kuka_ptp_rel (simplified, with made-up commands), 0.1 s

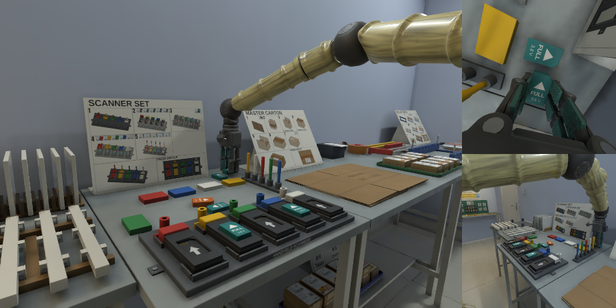R joints 104 30 39 56 -52 -64 -77, 963 -414 38, 0 0 -100, 100 -3 0, 35. Torso joints 634. Base. Camera 187 332 297, 71 -68 -19, -69 -72 2

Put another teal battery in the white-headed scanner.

PTP_REL {A1 0.86, A2 -0.41, A3 -0.25, A4 0.62, A5 0.30, A6 -0.27, A7 1.42}
GRIP(27.4)
